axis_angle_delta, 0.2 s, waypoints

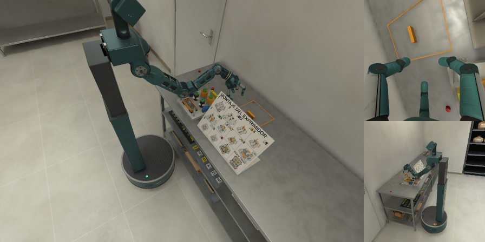R 670 -208 148, 34 -29 -90, -62 64 -44, 70, tips 0 -43 152, 38 22 152, -38 22 152. Base. Camera -99 -847 1005, 29 54 -79, 90 -44 3

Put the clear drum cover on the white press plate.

position: 3.2 -6.0 -4.5; rotation: -0.58 -0.16 -0.80 6.2; gripper: 7.0; thumb: 0.0 0.0 0.0; index: 0.1 0.0 0.0; middle: -0.1 0.0 0.0
base: 0.0 0.0 0.0
